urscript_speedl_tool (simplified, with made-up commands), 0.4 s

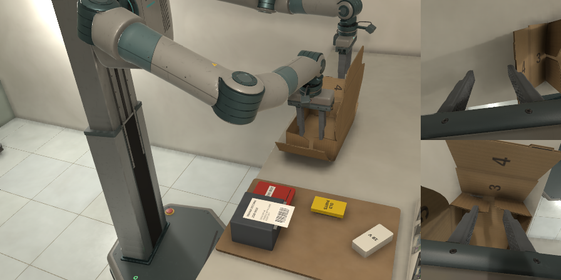R 249 759 1128, 8 99 13, -88 1 48, 52. L 440 741 1479, 1 100 0, -48 0 -88, 70. Base. Camera 843, -6 55 83, 100 10 0

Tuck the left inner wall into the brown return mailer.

right: speedl(in_tool([0.000, 0.000, 0.000, 0.00, 0.00, 0.00]), a=5)
right: rq_move(148)
left: speedl(in_tool([0.001, 0.204, -0.074, 0.00, 0.00, 0.00]), a=5)
left: rq_move(116)
set_base([0.000, 0.000, 0.000])
